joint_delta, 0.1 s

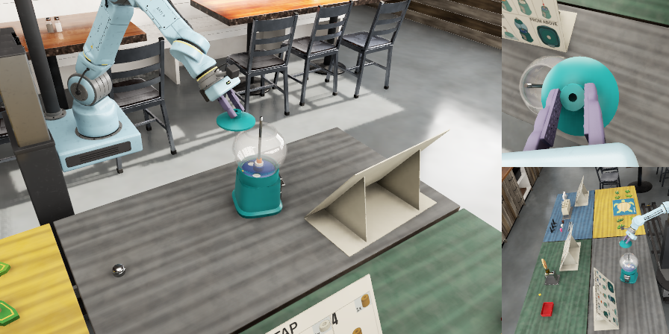R joints 51 26 -30 90 -129 -36 -32, 285 -599 367, 31 -59 -75, -88 -47 0, 28. Torso joints 520. Base. Camera -203 -1424 879, 45 68 -58, 84 -53 3

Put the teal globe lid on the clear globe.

R498497504485501481504472 B500500500
